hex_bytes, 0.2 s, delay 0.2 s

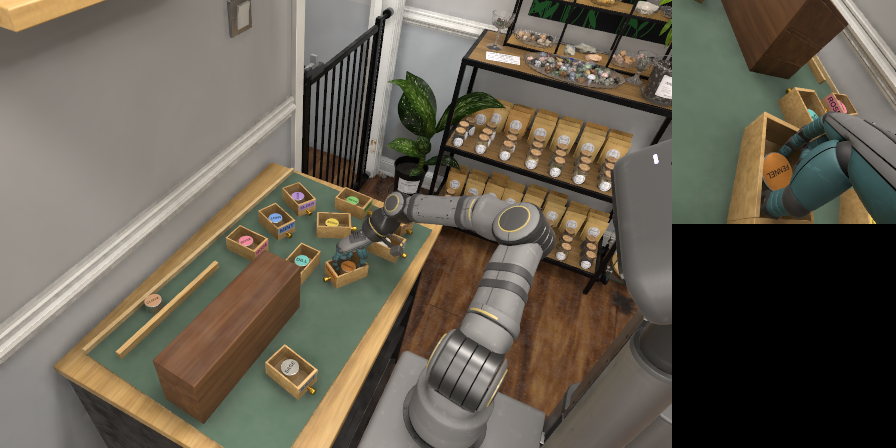R 91 901 827, 0 100 0, -100 0 -3, 28, tips 12 11 105, 13 67 105, 5 37 61. Base. Camera 939, 5 68 74, 100 -7 0

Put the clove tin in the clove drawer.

84F9046C37F68278D5A7C800800800800800800800800800800800800
